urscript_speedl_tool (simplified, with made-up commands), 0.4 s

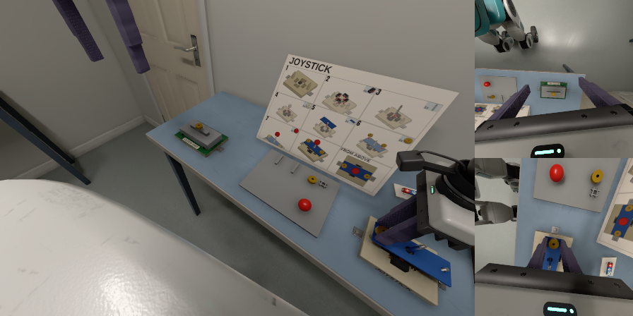R 328 379 119, 0 100 0, 58 0 82, 34. L -241 115 364, 0 100 0, -89 0 45, 128. Base. Camera 444, 0 75 66, 100 0 0

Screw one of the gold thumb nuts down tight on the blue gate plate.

right: speedl(in_tool([0.000, 0.000, 0.000, 0.00, -0.01, -1.49]), a=5)
right: rq_move(177)
left: speedl(in_tool([0.000, 0.000, 0.000, 0.00, 0.00, 0.00]), a=5)
left: rq_move(0)
set_base([0.000, 0.000, 0.000])
